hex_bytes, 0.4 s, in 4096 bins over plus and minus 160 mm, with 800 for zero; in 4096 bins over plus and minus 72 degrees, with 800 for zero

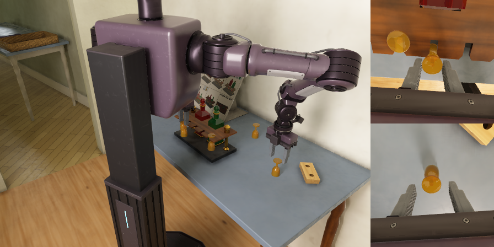R 352 690 945, 0 100 0, 58 0 -82, 53. L -24 653 1191, 0 100 -1, 57 -1 -82, 33. Base. Camera 780, -1 49 87, 100 3 0

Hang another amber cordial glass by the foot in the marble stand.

80E7F68867FE7FC7FFE2D9757FE83380E809800914800800800
